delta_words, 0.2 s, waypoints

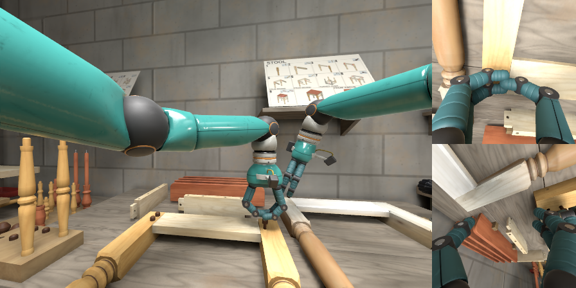R 237 133 512, -23 93 28, -54 12 -83, 98, tips 0 -58 145, 12 56 147, -12 57 147. L 126 200 417, 0 100 0, -100 0 8, 0, tips 0 3 126, 12 -1 128, -12 -1 128. Base. Head 12 0. Camera 958, 0 1 100, 100 0 0

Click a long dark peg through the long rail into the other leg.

R right 0 open 1t500500500i500500500m500500500 L down 9t500502502i500498501m500499501
